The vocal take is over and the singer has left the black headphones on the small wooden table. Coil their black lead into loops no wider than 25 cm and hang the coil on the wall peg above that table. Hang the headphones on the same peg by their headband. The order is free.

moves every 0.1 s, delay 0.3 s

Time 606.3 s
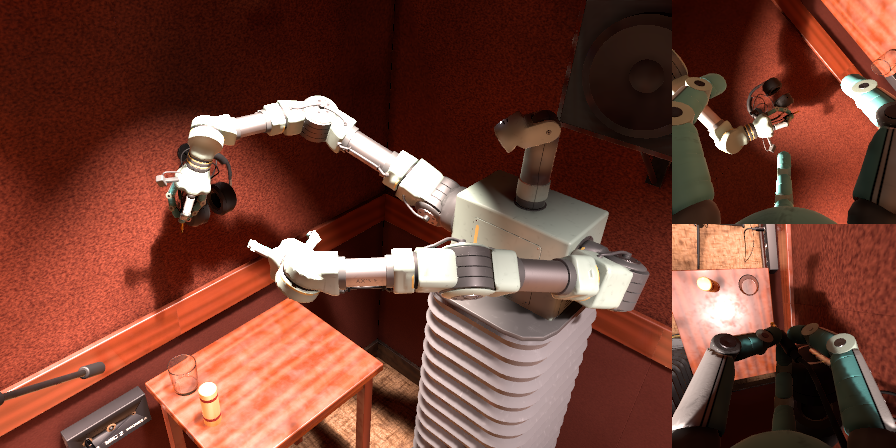C533 R404698566463593499481494598008t500489646i511506645m490506646e491645595 L474681499479547586512588454122t500569646i560465646m440466646e558655453

Rt498512493
Rt499510494i493497496m513489491
Rt499504498i497499499m505495497
Rt500499500i501500500m499500500
Rt500498500i501501500m498501500
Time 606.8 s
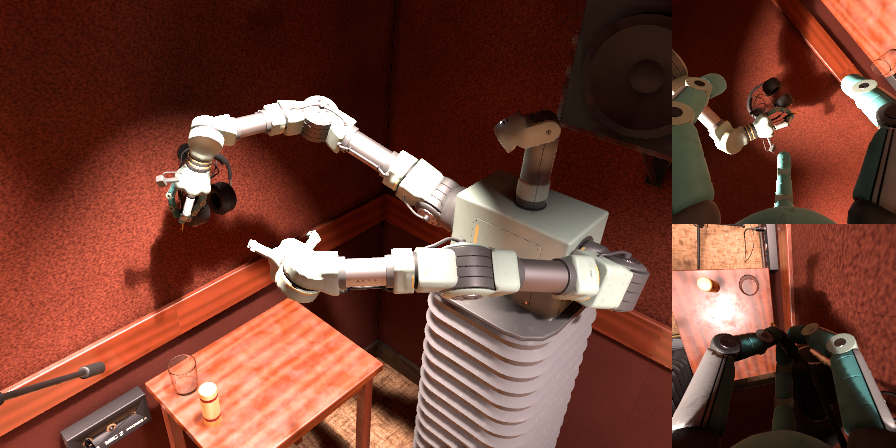C533 R404698566463593499481494598008t500489645i511506645m490506646e491645595 L474681499479547586512588454122t500569646i560465646m440466646e558655453

Rt500497500i503502500m498501500
Rt500496500i503502500m497502500
Rt500491500i508505500m492505500
Rt500492501i506504501
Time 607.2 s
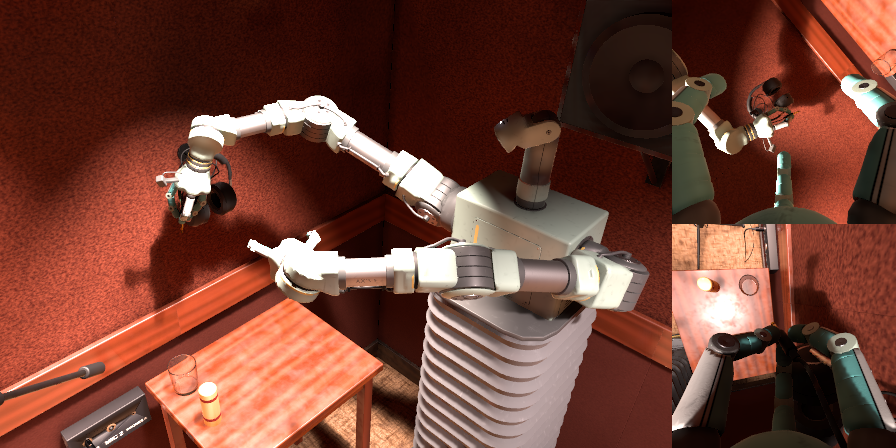C533 R404698566463593499481494598012t500487646i513507646m488507646e491645595 L474681499479547586512588454122t500569646i560465646m440466646e558655453

Rt500494501i505503501
hold
hold
Rt500499500
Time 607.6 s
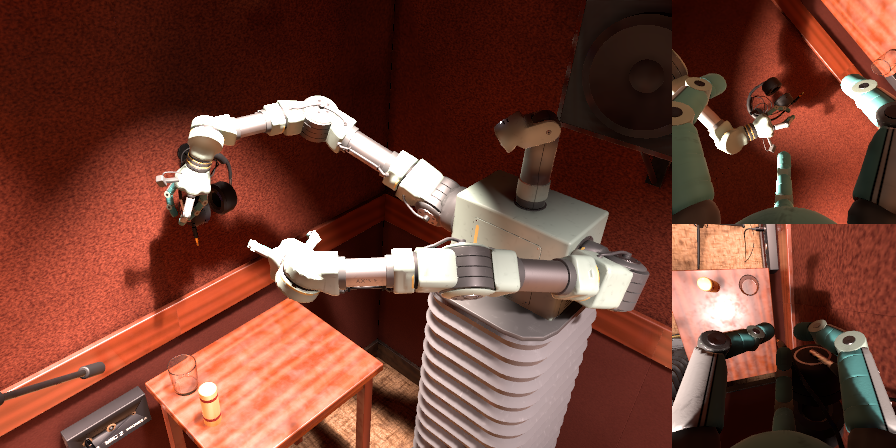C533 R404698566463593499481494598028t500478646i519511646m481511646e491645595 L474681499479547586512588454122t500569646i560465646m440466646e558655453

Rm499500500
hold
hold
hold
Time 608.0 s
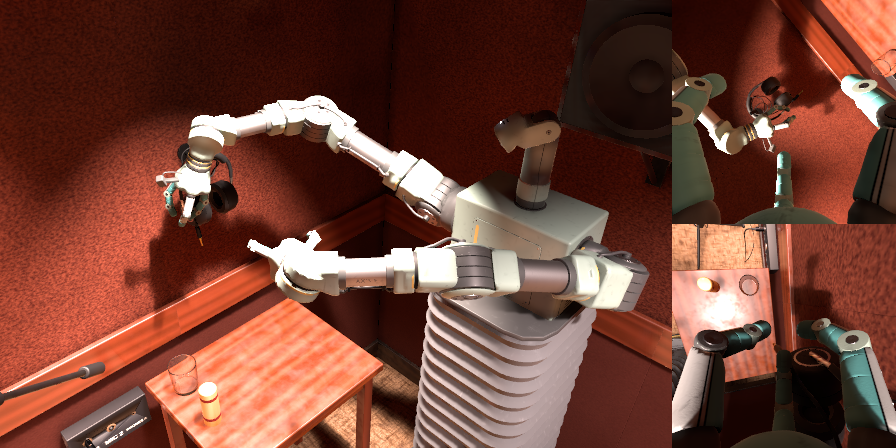C533 R404698566463593499481494598031t500476647i520512646m480512646e491645595 L474681499479547586512588454122t500569646i560465646m440466646e558655453

hold
hold
hold
hold
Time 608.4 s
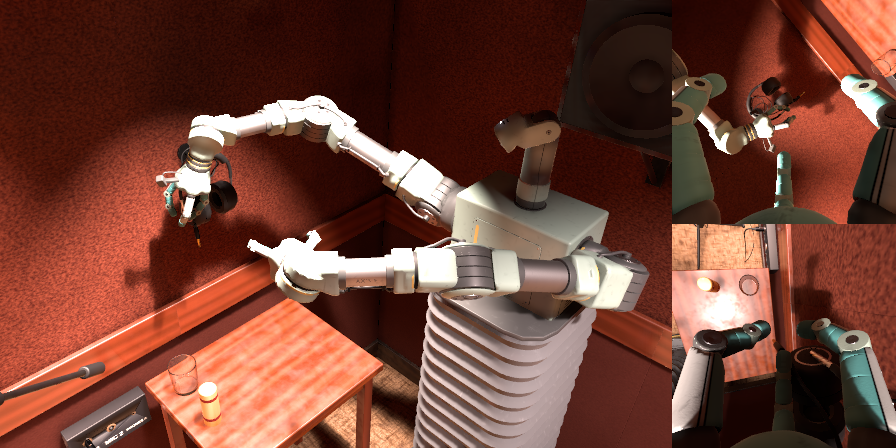C533 R404698566463593499481494598032t500476647i520512646m479512646e491645595 L474681499479547586512588454122t500569646i560465646m440466646e558655453

hold
hold
hold
hold
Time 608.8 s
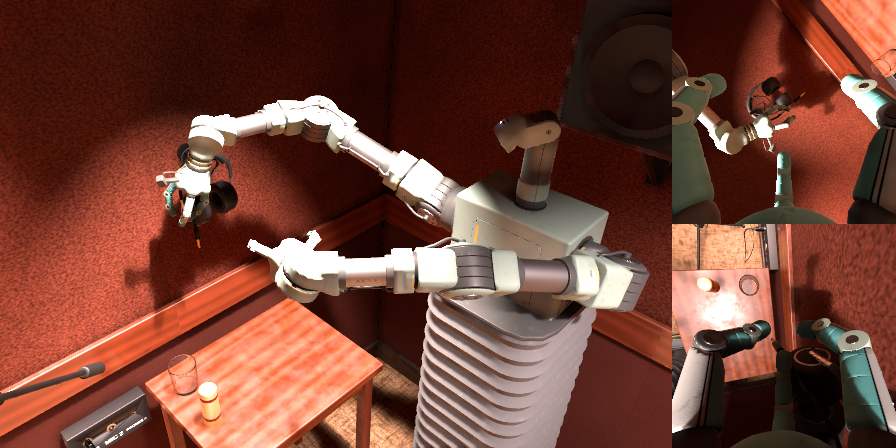C533 R404698566463593499481494598032t500476647i520512646m479512646e491645595 L474681499479547586512588454122t500569646i560465646m440466646e558655453

hold
hold
hold
hold
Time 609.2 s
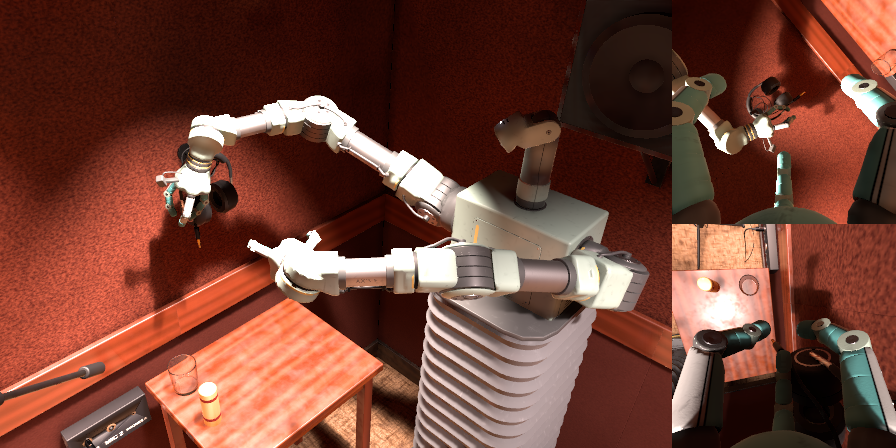C533 R404698566463593499481494598032t500476647i520512646m479512646e491645595 L474681499479547586512588454122t500569646i560465646m440466646e558655453

hold
hold
hold
hold
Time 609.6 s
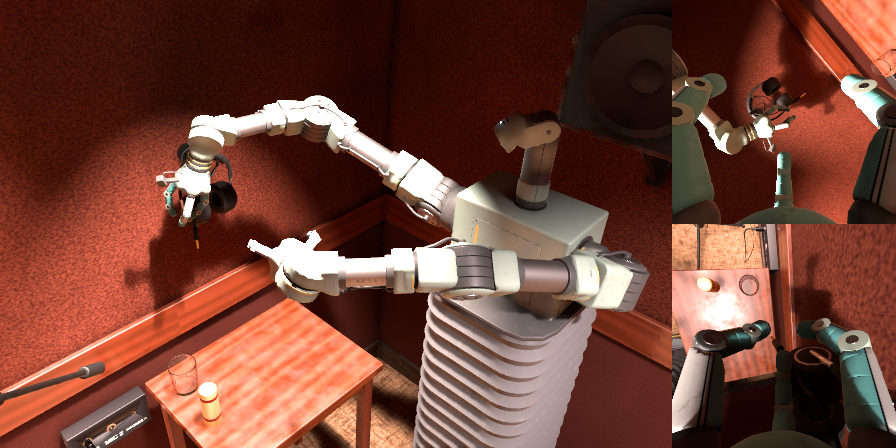C533 R404698566463593499481494598032t500476647i520512646m479512646e491645595 L474681499479547586512588454122t500569646i560465646m440466646e558655453

hold
hold
hold
hold
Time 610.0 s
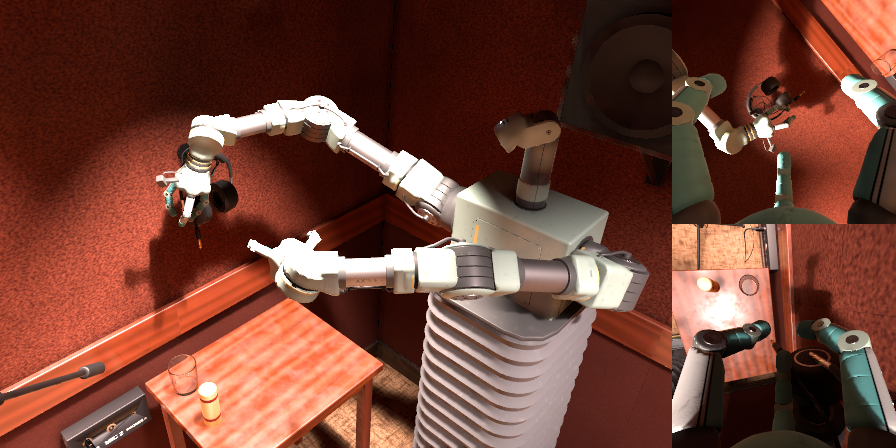C533 R404698566463593499481494598032t500476647i520512646m479512646e491645595 L474681499479547586512588454122t500569646i560465646m440466646e558655453

hold
hold
hold
hold
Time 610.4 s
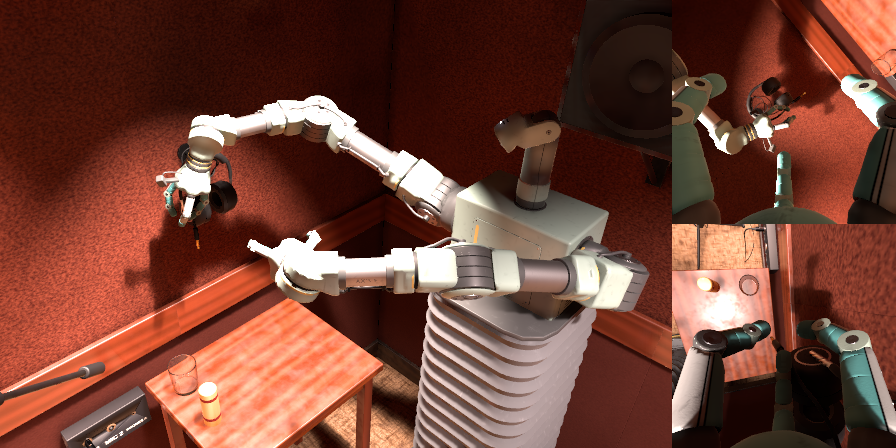C533 R404698566463593499481494598032t500476647i520512646m479512646e491645595 L474681499479547586512588454122t500569646i560465646m440466646e558655453

hold
hold
R505498493t500493500i507504500m494504500e496502494
R507498486t500484500i514508500m486508500e495502492
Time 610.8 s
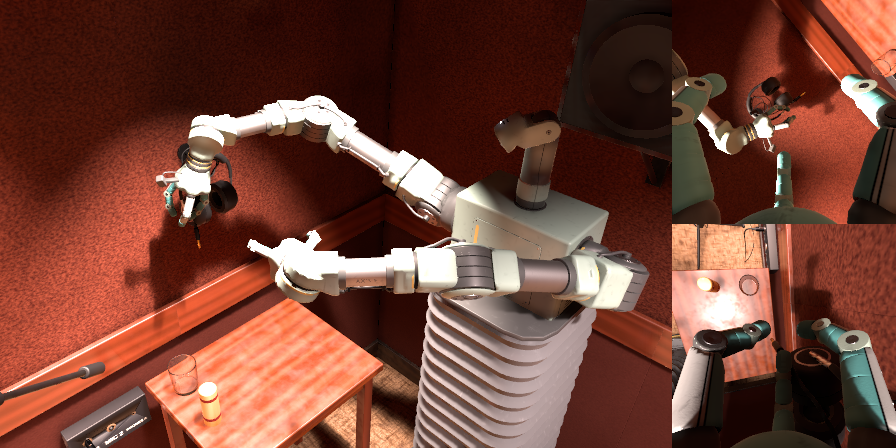C533 R404698566463593499481494598032t500476647i520512646m479512646e491645595 L474681499479547586512588454122t500569646i560465646m440466646e558655453

R508498480t500477500i520512500m480512500
R508498479t500479500i519511500m481511500
R510497478
R513496479500501501500
